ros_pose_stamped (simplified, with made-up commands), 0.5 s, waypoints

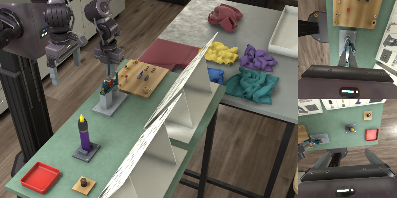R 442 -289 328, 0 0 -100, 0 -100 0, 110. L 440 -25 152, 0 0 -100, 100 1 0, 9. Base. Camera 1134 -1083 1047, -34 69 -63, 90 44 0
right_pose: {position: {x: 0.4416, y: -0.2893, z: 0.3277}, orientation: {x: -1.000, y: 0.000, z: 0.001, w: 0.000}}
right_gripper: {position: 0.1100}
left_pose: {position: {x: 0.4397, y: -0.0250, z: 0.1520}, orientation: {x: -0.702, y: -0.712, z: 0.000, w: 0.001}}
left_gripper: {position: 0.0087}
base: {forward: 0.0000, left: 0.0000, turn_left: 0.000}

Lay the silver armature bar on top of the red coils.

right_pose: {position: {x: 0.4414, y: -0.2896, z: 0.3277}, orientation: {x: -1.000, y: 0.000, z: 0.001, w: 0.000}}
left_pose: {position: {x: 0.4393, y: -0.0256, z: 0.1456}, orientation: {x: -0.702, y: -0.712, z: 0.000, w: 0.002}}
left_gripper: {position: 0.0157}
base: {forward: 0.0000, left: 0.0001, turn_left: 0.000}
